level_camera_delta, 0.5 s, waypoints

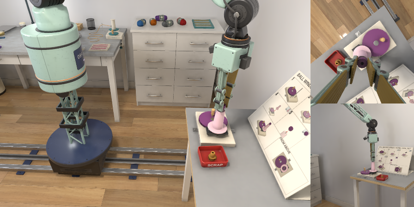R 261 494 706, 0 100 0, 74 0 67, 28. Camera 1457, 0 58 82, 100 0 0

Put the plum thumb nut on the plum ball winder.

R500506500500534500472
